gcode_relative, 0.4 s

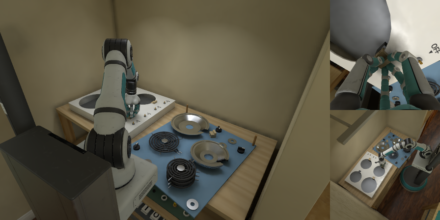R 566 353 86, -9 2 -100, -24 -97 0, 8, tips 0 -16 146, 23 -9 146, 7 7 146, -6 9 146, -23 -9 146. Base. Camera -242 -367 761, 74 43 -51, 52 -86 2

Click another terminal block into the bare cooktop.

G91 G1 X0.7 Y0.0 Z-2.7 A-0.6 B0.1 C-0.5 S0.0
M100 (ring) -0.9 -0.4 0.7
M100 (little) 0.4 -1.3 -0.2
